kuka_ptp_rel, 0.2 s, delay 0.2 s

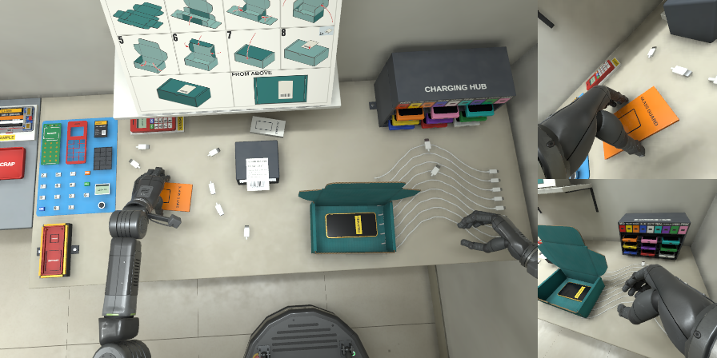R joints 20 60 5 100 89 -70 24, 480 -361 977, 3 65 -76, 100 -4 0, 26, tips 15 27 124, 21 67 125, 4 67 125, -13 68 122, -28 70 109. L joints 66 47 -60 56 74 -49 -6, 651 415 833, 3 -1 -100, -99 15 -3, 95, tips 15 9 124, 21 -98 127, 4 -103 125, -13 -103 122, -28 -102 104. Torso joints 267. Base. Camera 421 124 1984, 22 -1 -98, -6 -100 0

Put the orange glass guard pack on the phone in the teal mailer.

R: GRIP(25.8)
L: GRIP(77.9)
L: SET_thumb({thumb_x -0.1, thumb_y -3.3, thumb_z 0.2})
L: SET_index({index_x 0.0, index_y 5.1, index_z 0.4})
L: SET_middle({middle_x -0.1, middle_y 2.7, middle_z -0.1})
L: SET_ring({ring_x 0.0, ring_y 2.6, ring_z 0.0})
L: SET_little({little_x 0.0, little_y 1.9, little_z 1.0})
